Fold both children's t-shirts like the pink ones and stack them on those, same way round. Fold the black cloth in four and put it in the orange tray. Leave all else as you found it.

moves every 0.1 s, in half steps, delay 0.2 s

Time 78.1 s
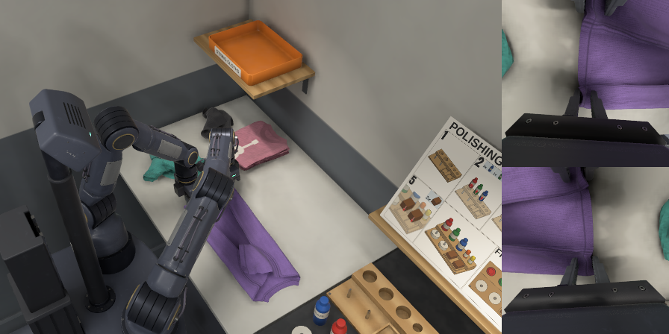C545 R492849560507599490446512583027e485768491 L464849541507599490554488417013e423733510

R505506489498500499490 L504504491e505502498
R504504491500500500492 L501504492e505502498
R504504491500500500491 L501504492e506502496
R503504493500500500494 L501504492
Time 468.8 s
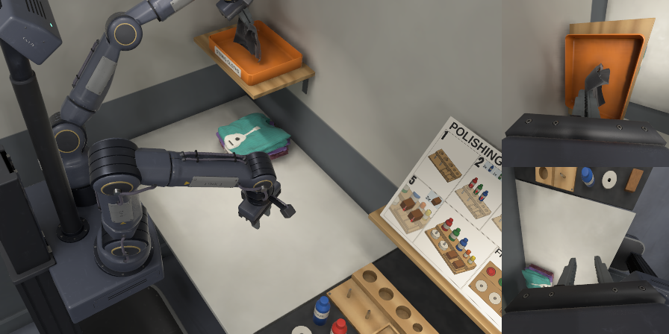C545 R516770468507597521440521423034e442686431 L508725627540588526426548452003e421705578

L460464476498500504500
L455472474498500506500
L455480472498500506500
L459492474496500505500
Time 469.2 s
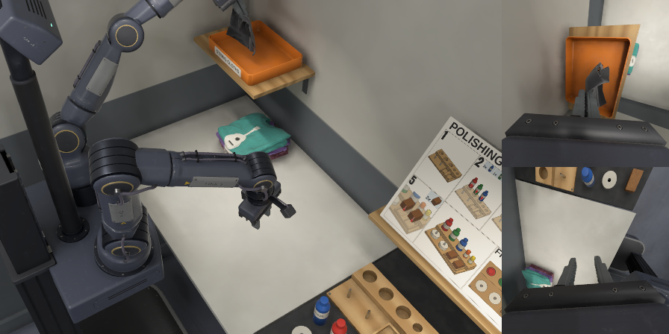C545 R516770468507597521440521422034e442686431 L502716623538589525425545451003e421703576

L462498477496500505500
L464502478496500505500
L464504478496500505500
L464506478498500506500
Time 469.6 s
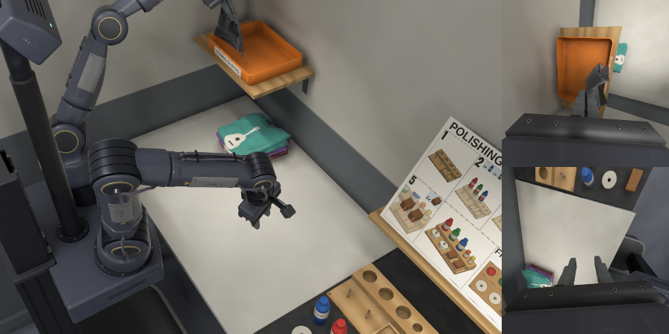C545 R516770468507597521440521422034e442686431 L494714618534591522424541450003e411697575

L464512478498500506500
L464518478496500505500
L466522479496500505500
L478516486
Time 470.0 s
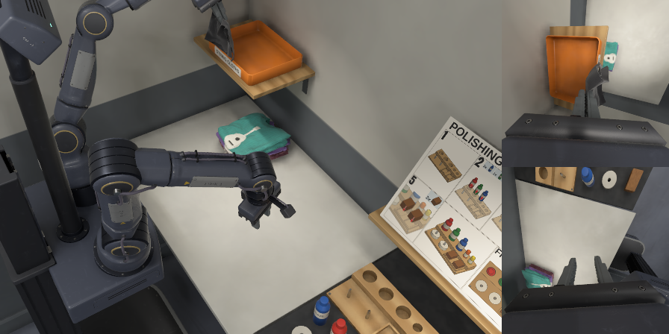C545 R516770468507597521440521422034e442686431 L487715613531593521422537449003e403693573

L492504494
hold
hold
hold
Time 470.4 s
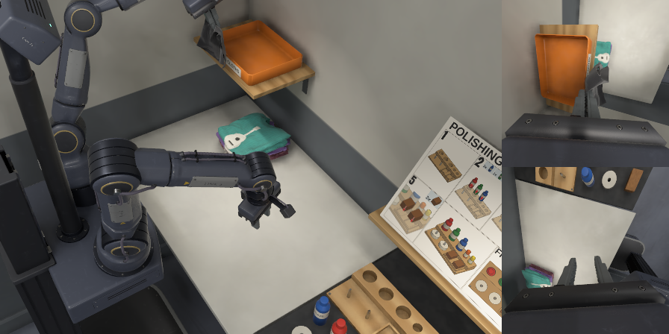C545 R516770468507597521440521422034e442686431 L483719610529594519422535448003e397691573

hold
hold
hold
hold
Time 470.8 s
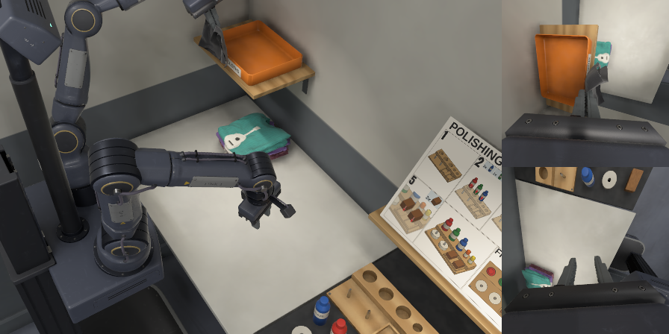C545 R516770468507597521440521422034e442686431 L483719610529594519422535448003e397691573

hold
hold
hold
hold
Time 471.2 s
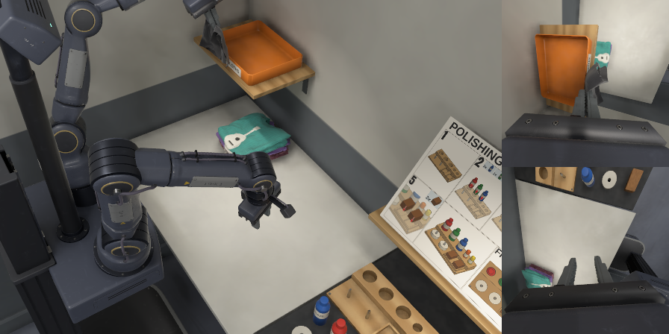C545 R516770468507597521440521422034e442686431 L483719610529594519422535448003e397691573

L497512501
L498528504
L500532504
L502530505
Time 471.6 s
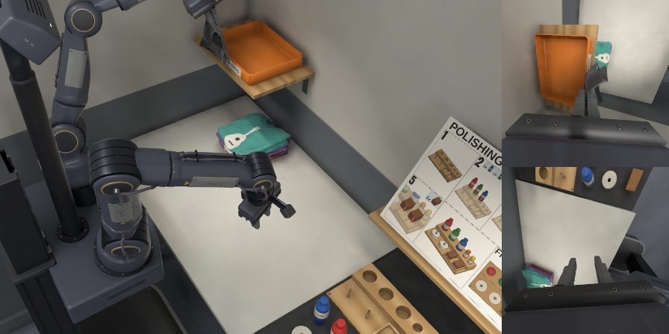C545 R516770468507597521440521422034e442686431 L483720610529594519422535448003e397691573

L504526506
L506526507
L512522507501500498500
L515518511
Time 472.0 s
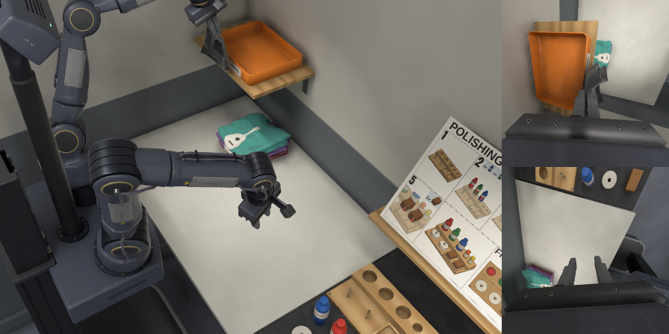C545 R516770468507597521440521422034e442686431 L484726612529594519422535448003e396691573

L520516515501500498500
L525514517502500496500
L529514519
L530512522
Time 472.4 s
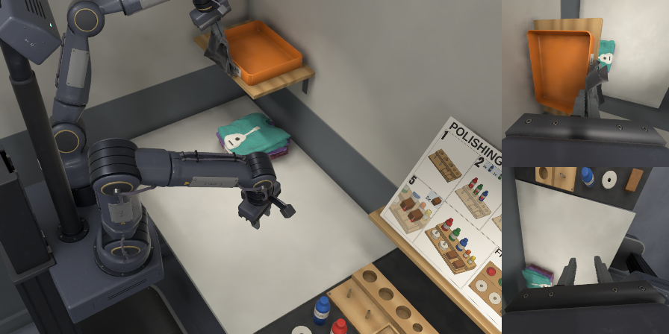C545 R516770468507597521440521423034e442686431 L488731615530593519422536449003e400693575

L531514520503500499500
L531514520503500497500
L527514518
L526516520502500494500
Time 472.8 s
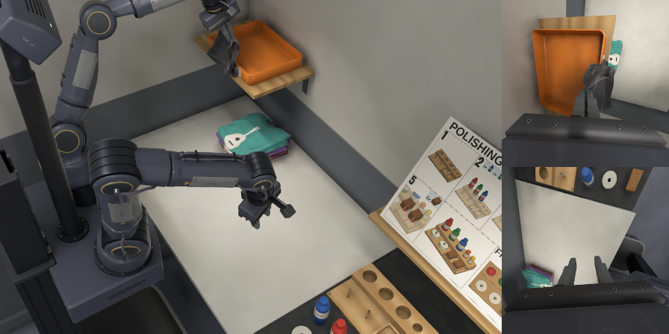C545 R516770468507597521440521422034e442686431 L495734619531593520422537449003e405695577

L528518521502500494500
L529518519502500494500
L528516516504500495500
L527518518
